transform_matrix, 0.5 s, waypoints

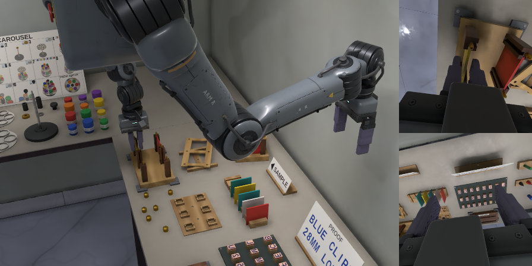R 546 -98 368, 0 0 -100, 0 -100 0, 94. L 93 467 83, 0 0 -100, 100 0 0, 18. Base. Camera -82 -958 1035, 23 81 -54, 96 -29 -3
right matrix: 1.000 0.000 -0.001 0.546 0.000 -1.000 0.000 -0.098 -0.001 0.000 -1.000 0.368; gripper: 0.094
left matrix: -0.002 1.000 0.004 0.093 1.000 0.002 0.000 0.467 0.000 0.004 -1.000 0.083; gripper: 0.018
base: 0.000 0.000 0.000

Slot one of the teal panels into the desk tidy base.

right matrix: 1.000 0.000 0.000 0.546 0.000 -1.000 0.000 -0.097 0.000 0.000 -1.000 0.368
left matrix: 0.258 0.966 0.006 0.140 0.966 -0.258 0.001 0.422 0.003 0.006 -1.000 0.126
